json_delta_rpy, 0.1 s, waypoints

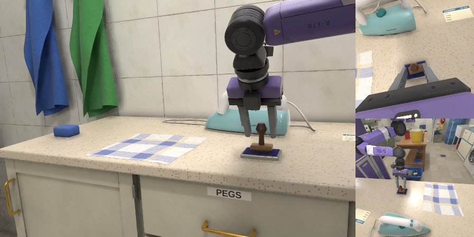R 401 -454 64, 0 -50 -87, -100 0 0, 48. Camera 269 273 239, 43 -89 -18, -90 -42 -6

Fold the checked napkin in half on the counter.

{"arm": {"position": {"x": 1.3, "y": 17.5, "z": 32.0}, "rotation": {"roll": 0.4, "pitch": 0.1, "yaw": 0.0}}}
